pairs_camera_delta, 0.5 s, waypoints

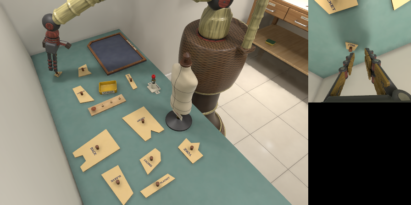R -586 -215 1207, -29 64 71, 5 75 -66, 30. Base. Camera 852, -1 -66 -75

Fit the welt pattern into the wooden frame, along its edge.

position x=+1 y=+1 z=-2 rotation rx=-0.2 ry=-0.4 rz=-0.3 | base forward=+3 left=-44 turn_left=+0.0
